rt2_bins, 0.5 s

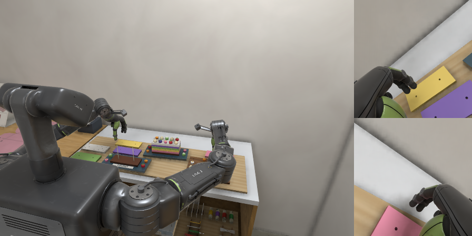R 707 -359 893, 0 1 -100, 99 -10 0, 69, tips 15 5 124, 24 89 125, 6 89 125, -10 40 66, -21 39 60. L 614 152 971, -1 0 -100, -100 2 1, 69, tips 15 -5 125, 24 -89 126, 7 -89 126, -10 -40 66, -22 -39 59. Base. Camera -303 -392 1536, 88 22 -42, 24 -97 1

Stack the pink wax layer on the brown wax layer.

0 128 128 127 128 128 128 72 128 128 128 128 128 128 128 128 128 128 128 128 128 128 128 177 172 104 126 128 130 71 128 128 128 128 128 128 128 128 128 128 128 128 128 128 128 128 128 128
